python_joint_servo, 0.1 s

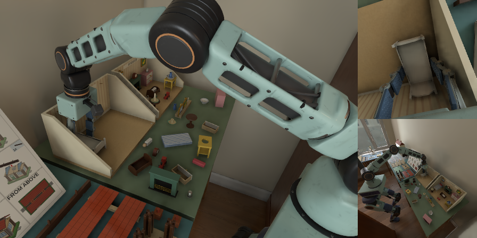R joints -31 62 -28 63 30 57 -20, 669 190 43, 9 3 -100, -37 93 0, 67. Torso joints 321. Base. Camera 103 436 557, 50 -65 -58, -74 -66 10
arm.servo_j([-0.533, 1.074, -0.494, 1.098, 0.525, 0.993, -0.358])
arm.gripper.move(0.067)
torso.move(0.321)
base.move(0.000, 0.000, 0.000)

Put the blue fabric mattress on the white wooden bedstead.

arm.servo_j([-0.534, 1.069, -0.495, 1.098, 0.523, 0.998, -0.356])
arm.gripper.move(0.073)
